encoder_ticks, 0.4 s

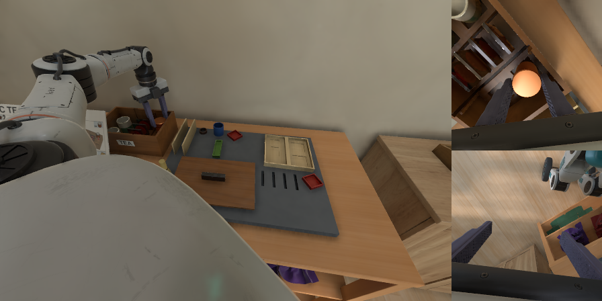R joints 14 99 24 131 -57 111 -131, 250 -352 302, 0 0 -100, 0 100 0, 128. L joints 89 81 -101 43 99 -82 -121, 338 745 83, 0 0 -100, 99 14 0, 53. Torso joints 361. Base. Head 49 44. Camera 123 61 534, 47 54 -69, 75 -66 0
2204,3169,2322,3542,1401,3312,553,128,3062,2968,897,2533,3172,1119,672,53,361,0,0,2048,2605,2548

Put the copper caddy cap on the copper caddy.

2196,3178,2330,3540,1406,3308,552,128,3109,2966,823,2530,3201,1132,415,43,359,0,0,2048,2605,2548
